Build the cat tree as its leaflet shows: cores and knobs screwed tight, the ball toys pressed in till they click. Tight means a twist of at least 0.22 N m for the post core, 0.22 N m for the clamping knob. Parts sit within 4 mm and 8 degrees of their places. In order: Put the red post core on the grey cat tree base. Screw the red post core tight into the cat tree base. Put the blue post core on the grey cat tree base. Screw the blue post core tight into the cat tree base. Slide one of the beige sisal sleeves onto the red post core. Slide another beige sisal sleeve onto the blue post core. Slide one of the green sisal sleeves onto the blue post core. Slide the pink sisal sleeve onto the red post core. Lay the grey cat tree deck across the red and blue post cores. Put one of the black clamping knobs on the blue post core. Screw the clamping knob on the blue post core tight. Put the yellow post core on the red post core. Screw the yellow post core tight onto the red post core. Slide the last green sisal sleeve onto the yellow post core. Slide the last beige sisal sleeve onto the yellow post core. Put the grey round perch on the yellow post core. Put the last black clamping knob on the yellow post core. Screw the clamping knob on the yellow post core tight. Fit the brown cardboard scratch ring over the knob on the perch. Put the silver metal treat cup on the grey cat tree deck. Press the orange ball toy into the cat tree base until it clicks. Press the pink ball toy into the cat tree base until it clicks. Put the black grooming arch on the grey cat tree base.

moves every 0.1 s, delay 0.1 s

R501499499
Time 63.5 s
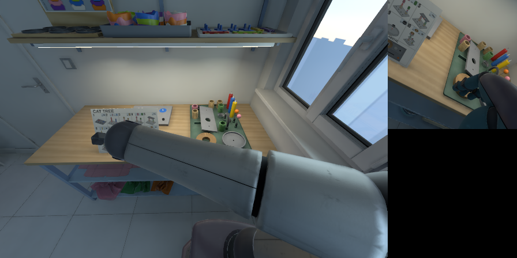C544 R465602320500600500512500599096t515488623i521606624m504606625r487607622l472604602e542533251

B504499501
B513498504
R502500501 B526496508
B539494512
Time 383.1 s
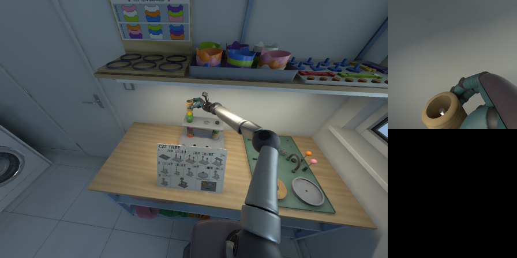C544 R493635449413544521522495598049t515514624i524578625m506578626r490543556l478542551e571601332

R501520498
R501514498t502522496i499490499m500490498
R501508498t500507499i500497499m500496499
Rt500499500i500501500m500501500
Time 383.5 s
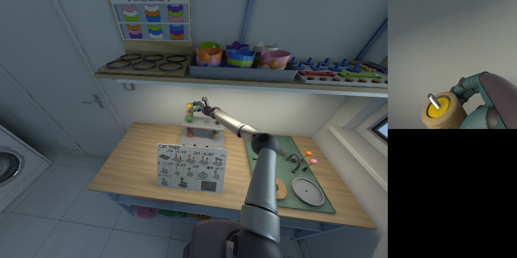C544 R493640449413544521522495598049t515514624i524578625m506578626r490543556l478542551e571605332

R501501499t500497500i500503500m500503500
Rt500495500i500505500m500505500
Rt500491500i500509500m500509500r500498503l500498504
Rt500494500i500506500m500506500r500496505l500499503
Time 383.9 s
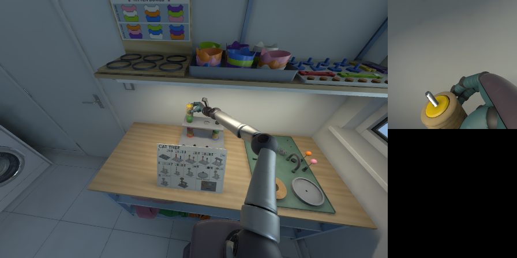C544 R493641449413544521522495598061t515508625i524585625m506584626r490543557l478541552e571606332

Rt500498500i499502500r500499505l501498506
Rm500500499r500500503l501500503
Rr500500502l500500503
Rt500501500r500500502l500500502
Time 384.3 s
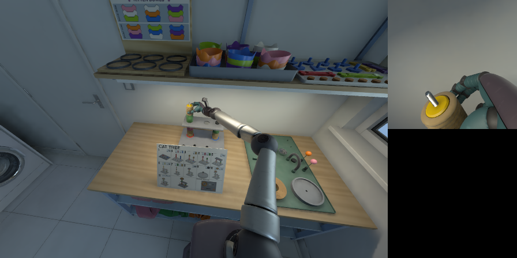C544 R493641449413544521522495598066t515506624i524587625m506587625r490541563l478540558e571606332

Rr500500502
Rr500500502
Rr500500502l501500501
Rr500500502
hold
Rl500499501
R502499498
R511499496
R523499493t500506500i500494500m500494500
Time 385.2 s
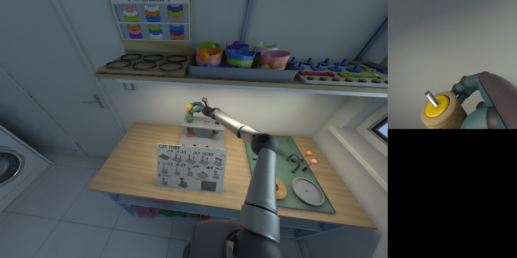C544 R493641449413544521522495598066t515506624i524587625m506587625r490541566l479539560e572606332

R537499489t500512500i500488500m500488500
R547500484500501499500t500511500i500488500m500488500
R553505474498504496500t500510500i500488500m500488500
R556509464496508493500t500510500i500488500m500489500
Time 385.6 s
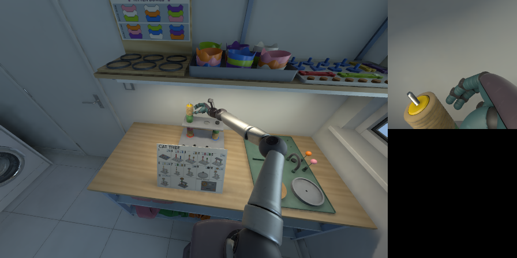C544 R506642445414545522523495597040t515518625i524573625m506573625r490541566l479539560e582604327

R558515454494512490500t500510500i500495500m500495500
R561519448493514488500t500504500i500496500m500495500
R563521446492515487500t500504500i500498500
R564521445492516486500t501506498i500495499m500496499l500500499
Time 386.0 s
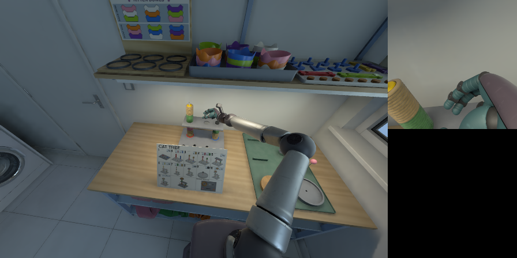C544 R524647431423556530535498594024t515526625i524566626m506565625r490541566l479539560e589585315

R564521445492516486500t500501500i500499500m500499500l501500500
R564521445492516486500t500501500
R564521446492516487500t500499501
R564520446493516487500
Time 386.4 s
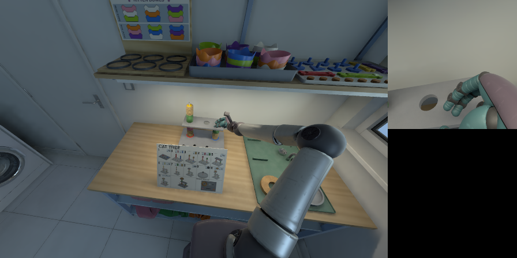C544 R544655414438569537551500586021t515529624i524565625m506564625r490541566l479539560e585566304

R563520446493516486500e467461480
R562520446492516486500
R562520447492516486500
R562519447492516486500
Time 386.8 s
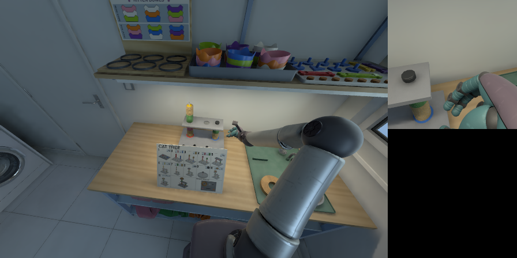C544 R564662398455580540565498576021t515529625i524565625m506564625r490541566l479539560e576555298

R562520447492516486500
R561520447492516486500
R561520448493516486500
R561521448493516486500
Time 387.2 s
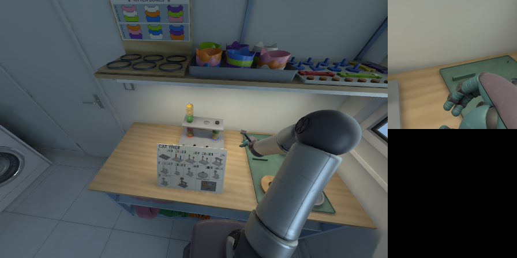C544 R584668382474588539576493564021t515529625i524565625m506564625r490541566l479539560e568551297

R562521448492516486500
R562522448492516487500
R561522448492516487500
R562522448492516486500
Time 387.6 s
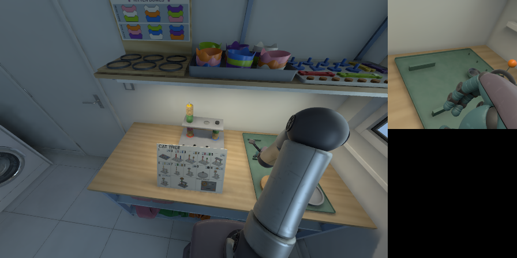C544 R604676366494593535585487551021t515529625i524565625m506564625r490541566l479539560e566552300

R561522447492516486500
R562522448492516486500
R561522448492516486500
R562522448492516487500
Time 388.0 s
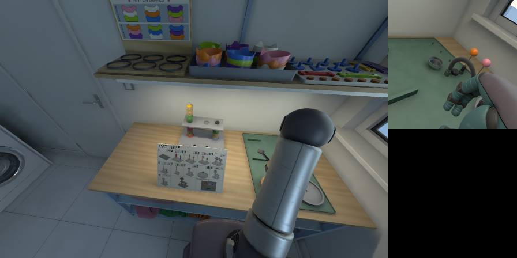C544 R624683349513596526590478537021t515529625i524565625m506564625r490541566l479539560e567558307

R561522448492516486500
R561522448493516487500
R559523450493515487500
R554523455494514488500
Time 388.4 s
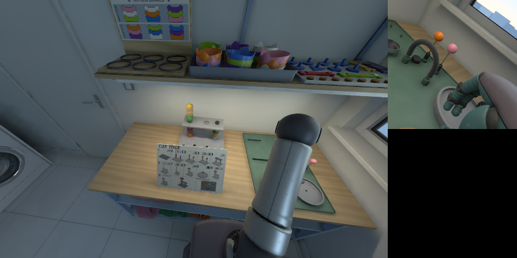C544 R644690333529594515591468524021t515529625i524565625m506564625r490541566l479539560e573568314

R539525466495510491500
R524525479497506494500
R511518489
R504511495
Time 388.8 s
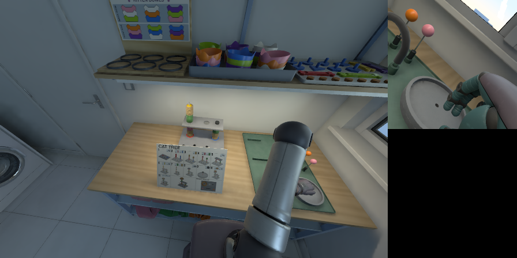C544 R654697324538592508591461518021t515529625i524565625m506564625r490541566l479539560e578579319

hold
hold
hold
hold
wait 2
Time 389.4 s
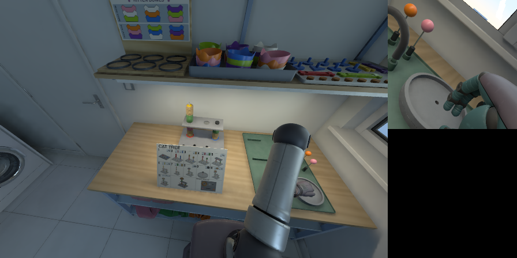C544 R655698324538592508590461518021t515529625i524565625m506564625r490541566l479539560e579581320

R499499500
hold
hold
R499499500
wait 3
R502508499500501500500
R505517500
R505527500499501500500
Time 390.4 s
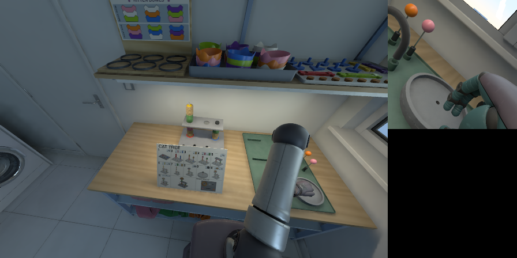C544 R655700324538592508590461517021t515529625i524565625m506564625r490541566l479539560e579582321

R504531500
R501528499
R500522499
hold
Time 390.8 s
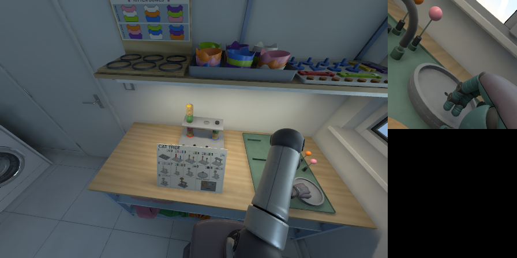C544 R656709324538592507591461517021t515529625i524565625m506564625r490541566l479539560e581591323

R500506499
hold
Rt500506500i500495500m500495500
hold
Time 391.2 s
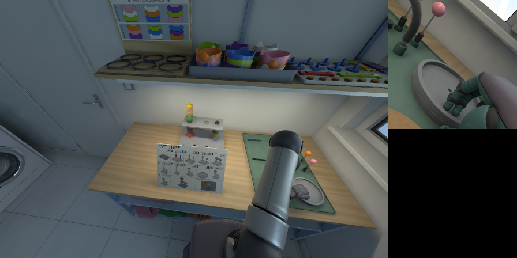C544 R656711324538592507591461517020t515529625i524565626m506564625r490541566l479539560e582592324

Rt500506500i500494500m500495500
Rt500505500i500494500m500495500
Rt500505500i500494500m500495500
Rt500501500i500494500m500495500
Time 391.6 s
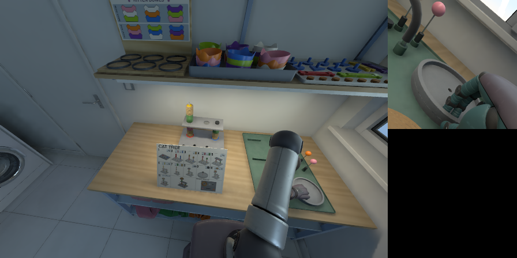C544 R656711324538592507590461517007t515536625i524557626m506558626r490541566l479539560e582592324

Ri500499499m500494499
Rm500493499
Rt501517495i498492497m499495497r500500499l500500499
Rt502530488i497486495m499490494r500500497l500500497
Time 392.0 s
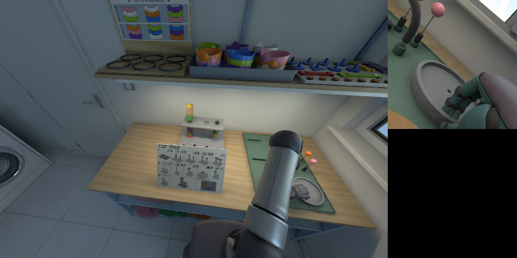C544 R656710325539592507590461517005t516535625i524555625m507555626r490541566l479539559e582592324

Rt504538481i496482493m498486491
Rt504536482i496482492m499485491r500500497l501500497
Ri495481492r500500497l501501497
Ri495482492
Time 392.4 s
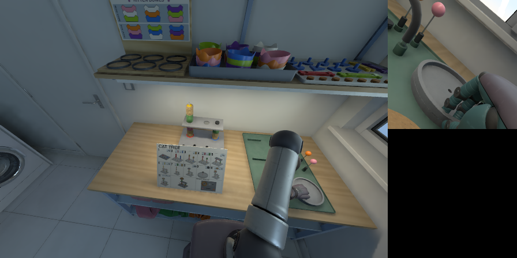C544 R656711324538592507591461517002t515538625i527554626m504555625r490541562l479539556e582592324

Rr500500497l500500498
Rm500483491l500500498
Rr500501497l500500498
R499499499
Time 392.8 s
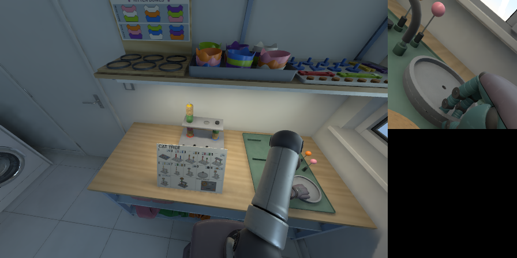C544 R656711325538592507591461517002t513537625i528552625m502556626r490541559l479540553e582592324

R499490499t508536482m503482490r500501498l500501499
R499478499
R497458502t508533484m502484491r499501499l500501499
R493441504501499499500t507534483l500501499
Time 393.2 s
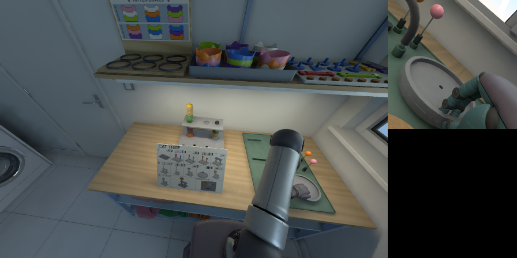C544 R656706324538592506591462517002t514538625i528551625m509557626r490542557l479541552e580587322

R483431511501496499500t508535482i491484492m496482489
R473429517501494499500r500501499
R461435526501491499500t510534483m496480488
R452444533501488499500
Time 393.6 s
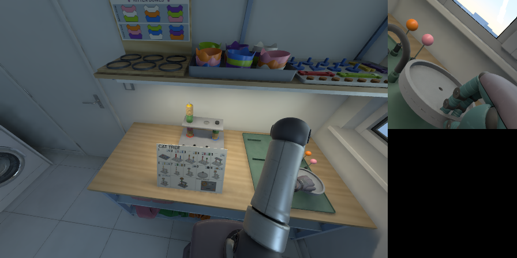C544 R649685329538592509590461521002t513539624i526553626m505557626r490543556l478541551e569568316

R445454539501486499500
R441461542501485499500
R439466543501485498500
R437468544501485498500
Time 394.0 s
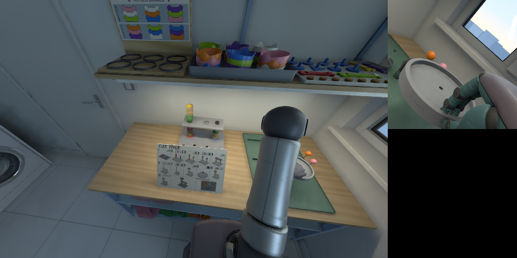C544 R634673341537592515586460533002t514539624i526553625m508557626r490543556l478541551e558559312

R437468544501484499500
R437468545501484499500t510534482i493481490
R437468545501484499500
R437469544501484499500
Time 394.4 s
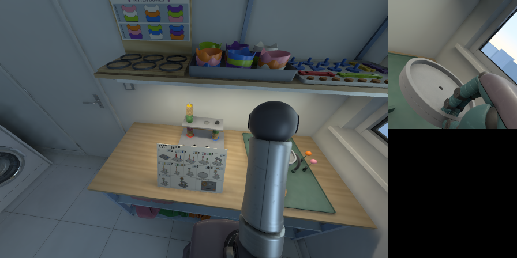C544 R615663355535591521578459547002t514539624i525553626m508557626r490543556l478541551e544551305

R437469545502484499500t511534483i495481491
R438469544502484499500
R438468545502484499500e480489479
R438468545501484499500e482491480
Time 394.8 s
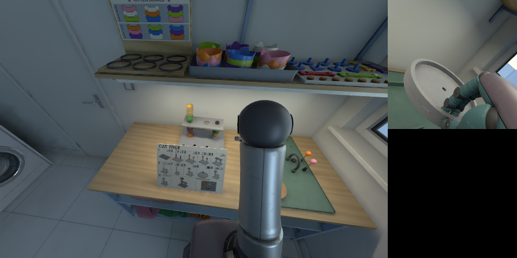C544 R593652372531591529568458560002t515539624i526554626m508556625r490543556l478541551e533545296

R438468545501484499500i493479490
R437468545501484499500
R438468545502484499500
R438468544502484499500
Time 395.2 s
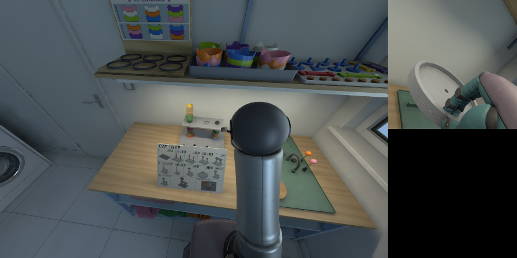C544 R574643387527590534556457571002t517539624i523556626m508554625r490543556l478541551e527543291

R438468544501485500500i496479490m497485491
R438468544501485499500
R438468545501484499500
R438468545502484499500i493477489m498486492
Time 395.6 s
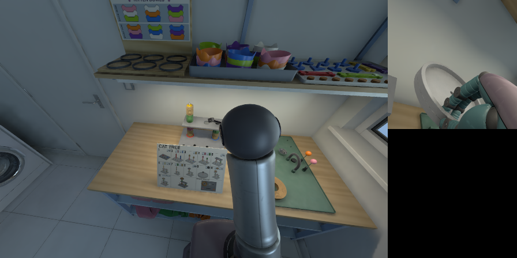C544 R554634401522590538543456579002t518538625i526555626m507554625r490543556l478541551e522544290

R439467545502484499500
R439467544502484499500
R441468543502485499500
R445470540501486500500
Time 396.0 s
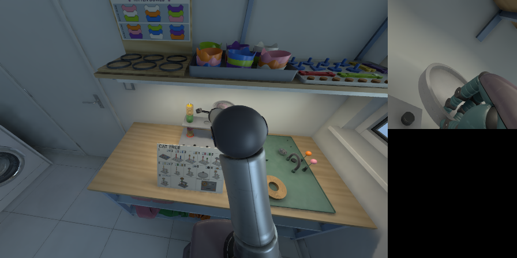C544 R537625414516589542531455584002t517538625i524556626m501552624r490543556l478541551e520545292

R456475532501488500500t506535482i495478489
R468481524501491500500
R481487514
hold
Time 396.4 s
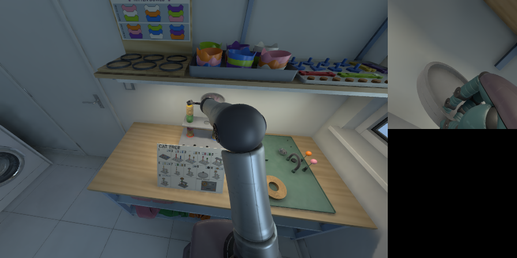C544 R523618424511589544521455587002t517537625i525555626m502552624r490543556l478541551e522547296

hold
hold
Rt505536482i494478489
hold
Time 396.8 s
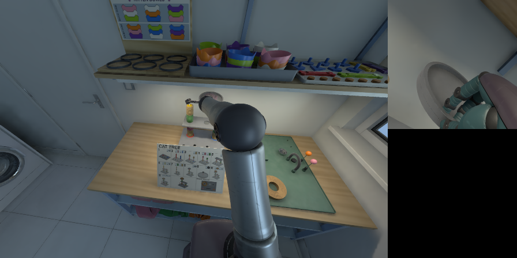C544 R522617425511589544519454587002t517537625i525555626m502552624r490543556l478541551e523548297

hold
Rt505535482m503486491
R502498498
Rt504535482m502487492
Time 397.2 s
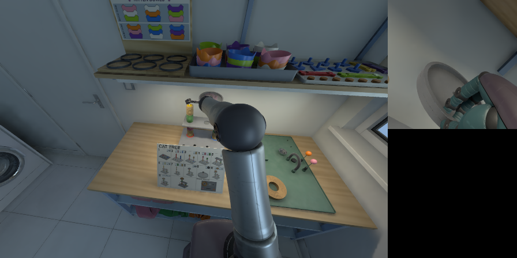C544 R522617425511589544519454587002t516538625i524555626m507553625r490543556l478541551e522548297

Rm498489494
hold
Rt506534483m501485491
hold
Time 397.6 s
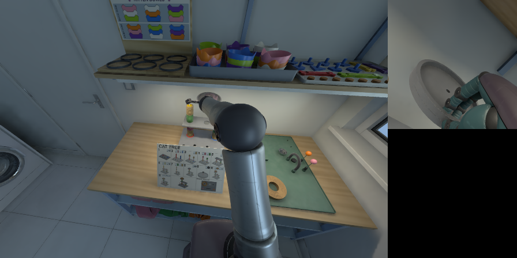C544 R522617425511589544519454587002t514539624i524555626m505556626r490543556l478541551e523548297

hold
R491498500501500500500i495479490m501481489
R479498501
R462499503m500482490
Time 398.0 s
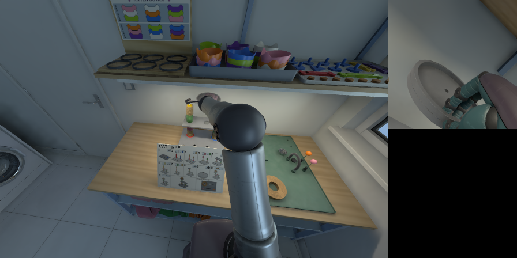C544 R521617425511589544519454587002t514539624i524554626m506556626r490543556l478541551e522548297

R449499504m497485491
R442499505i494480490m496486492e479513510
R440499505501500499500t509534483m496484491e477515511
R447500504m499481489e478514510
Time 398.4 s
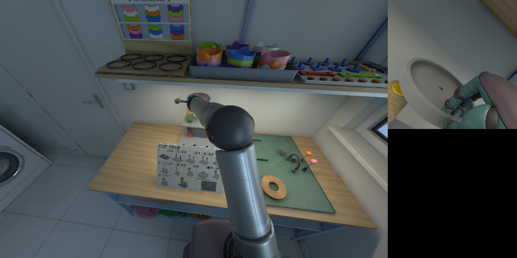C544 R503618427511589545519454587002t512539624i524553625m505558626r490543556l478541551e517551300

R458501502e482513509
R470503501m503480488e486511507
R479504501m502483490e489510506
R487504500e492507505
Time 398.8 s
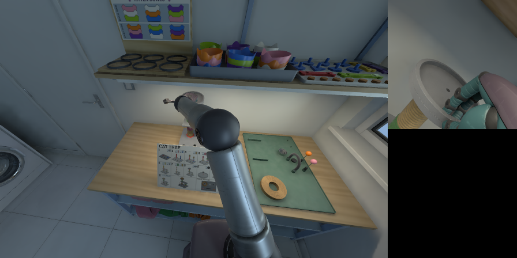C544 R492619429512589545519454587001t514538624i524554626m507555625r490543556l478541551e512555302

Rm498486492e495504503
hold
Rm499484491
Rm502482489
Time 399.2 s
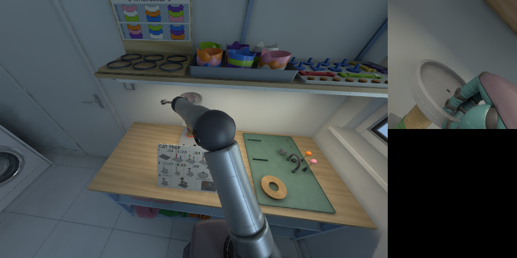C544 R489620429512589545519454587002t513538625i523554626m501555625r490543556l478541551e511556303

Rm504481488
R501498499m503483489
R498498501498500501500m499486492
R496498502496500501500
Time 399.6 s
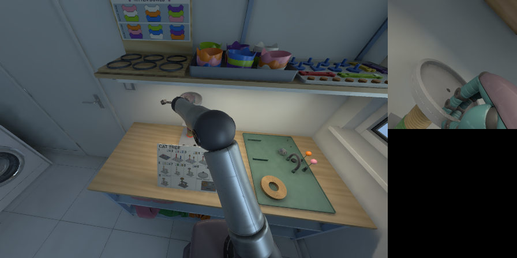C544 R489620429512589545519454587001t515538625i524554626m507554625r490543556l478541551e511556303

R494498503494500501500
R494498503494500501500i495479489m496488493
R496498501
R497498500498499501500t508534483m497485492
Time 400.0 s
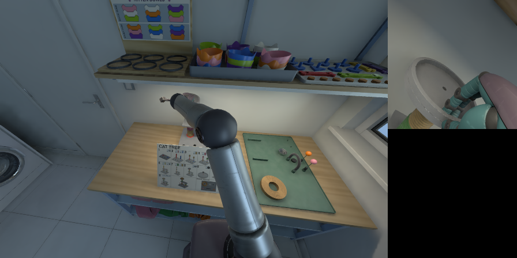C544 R487620430511592539519460590002t513539624i523554626m506556626r490543556l478541551e514557306

Ri496480490m499483490
hold
Rm496485491
Rt509534483i494480490m495486492
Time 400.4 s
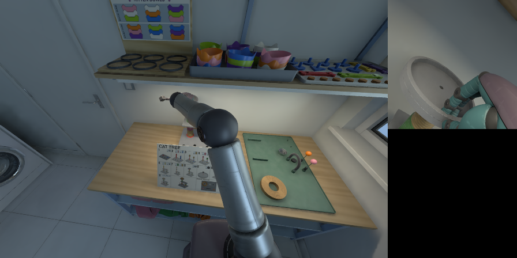C544 R487620430510592538519461590001t514539624i525553625m508556626r490543556l478541551e514558307

R502498498m497483490
R503498497502501500500t511534483m502481488
R505498496503500500500i494479489m499483490
R506498496504500500500m497484491
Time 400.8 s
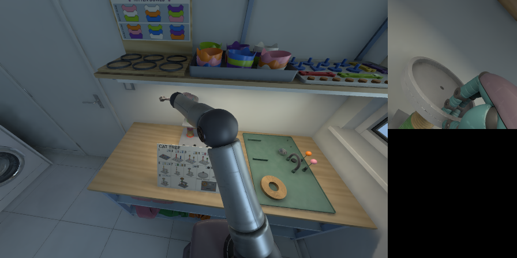C544 R487620430510592539519460590001t514539624i525553626m508556626r490543556l478541551e514557306

R507497496505500500500
R506497496505501499500
R507497496505501499500
R505498496
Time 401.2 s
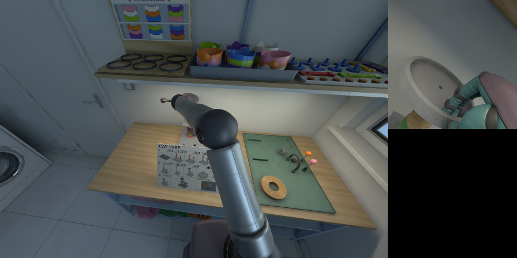C544 R489620429511590542519457588001t514539624i524553625m510556626r490543556l478541551e513556305

Rt511534483
hold
hold
R501498498501500500500
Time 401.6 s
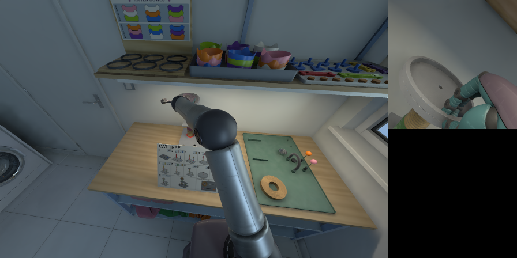C544 R490620429511589544519455587001t514539624i524553625m510556626r490543556l478541551e512556303

hold
Rt512534482i495481490m495483490
hold
R503499499
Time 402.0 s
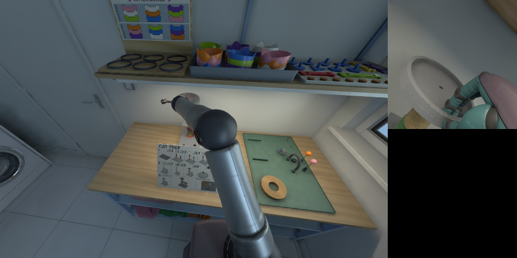C544 R490619429511589544519455587001t514539624i523554625m509556626r490543556l478541551e512555303

R505499499
R507500499
R507500499500500501500t508532483
R507500499
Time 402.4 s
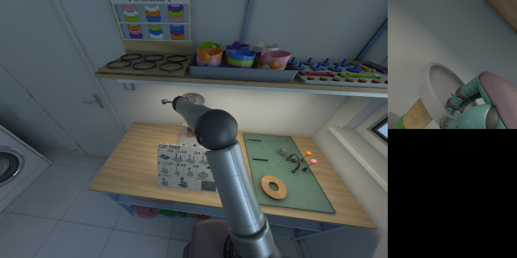C544 R491620429511589544519455587001t519539624i522557626m507554625r490543556l478541551e512555303

R507499499
R506499499500500500500t506532484
hold
R502498499
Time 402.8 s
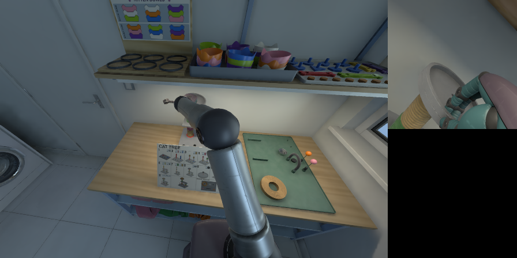C544 R492620429510590543520456587001t519539624i522557626m507554625r490543556l478541551e514555303

Rt505532484
hold
hold
R501502498
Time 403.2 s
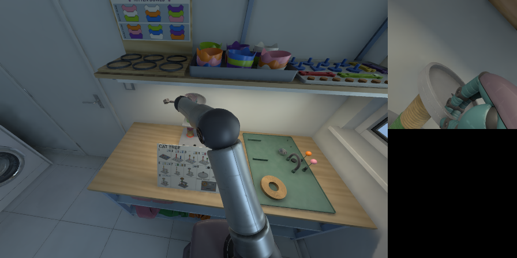C544 R493620429511590543520456587001t518539624i522557626m507554625r490543556l478541551e514555304

R500506498e494504501
R498506498t504532484e493504501
R496503498e493504501
R495500498e495503502
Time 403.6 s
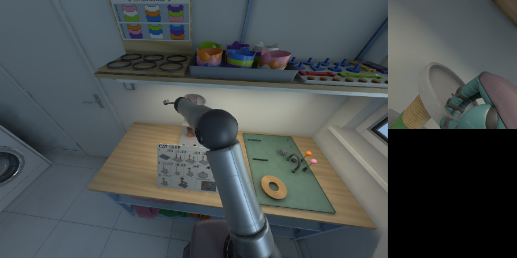C544 R492622429511590543519456587001t518539624i522557626m507554625r490543556l478541551e512556304

R494499499e496503502
R493499499e496504503
R492499499t503532484e496504503
R492499499e496504503
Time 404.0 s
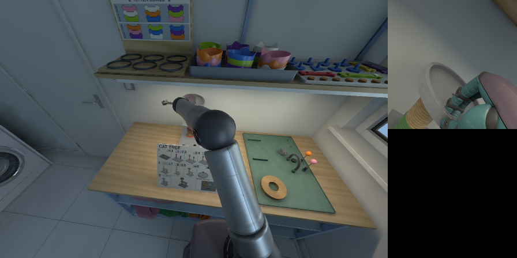C544 R490622429511590543520455587001t518539624i522557626m507554625r490543556l478541551e511556304

R493498500e496504503
R493498500e496504503
R493498500e496504503
R493498500e496505503
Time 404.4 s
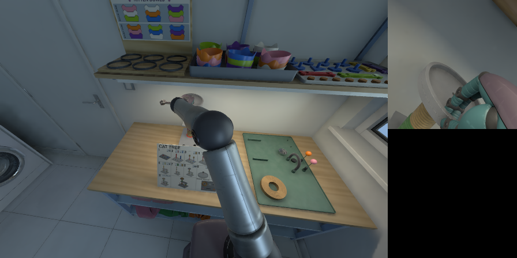C544 R487622429511590543520455587001t517539624i522557626m507554625r490543556l478541551e510557305

R493499501e496505504
R494499501t502531485i497477490m498486492e496505504
R494499501e497505504
Re498504503
